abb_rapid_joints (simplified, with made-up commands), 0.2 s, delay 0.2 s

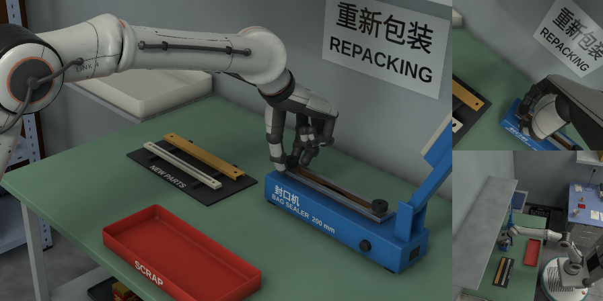R joints 19 24 81 -3 45 -27, 749 -189 98, -1 0 -100, 99 -16 -1, 37, tips 22 39 176, 35 97 178, 9 97 179, -14 57 91, -30 55 84. Torso joints 337. Base. Camera -336 -787 791, 72 50 -48, 57 -82 0
MoveAbsJ [18.8,24.1,81.5,-2.6,45.0,-26.7], v10, fine, tool0;
g_MoveTo 36.9;
Set_thumb [21.6,39.1,176.3];
Set_index [34.6,97.1,178.2];
Set_middle [9.4,97.5,179.0];
Set_ring [-13.8,57.2,91.5];
Set_little [-30.1,55.3,83.9];
Set_torso [336.9];
Set_base [0.0,0.0,0.0];

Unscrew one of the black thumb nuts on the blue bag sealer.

MoveAbsJ [14.8,25.4,79.5,-10.8,44.8,-13.8], v200, fine, tool0;
g_MoveTo 33.6;
Set_thumb [21.8,39.5,176.3];
Set_index [33.3,92.6,177.8];
Set_middle [8.9,93.9,177.9];
Set_ring [-14.1,57.3,93.5];
Set_little [-29.5,55.3,84.2];
